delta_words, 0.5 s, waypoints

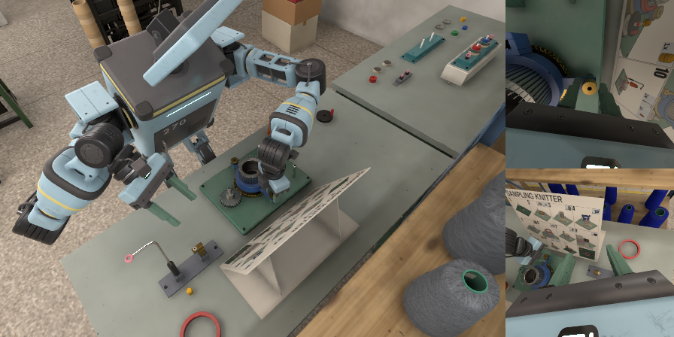R -180 575 348, 65 71 -27, -39 0 -92, 60. L 30 834 550, 0 100 1, 47 1 -88, 34. Base. Camera 1750, -3 78 62, 100 4 0

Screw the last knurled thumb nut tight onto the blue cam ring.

R right 0 L left 1 up 1 tipaway 0 close 34 B500500500
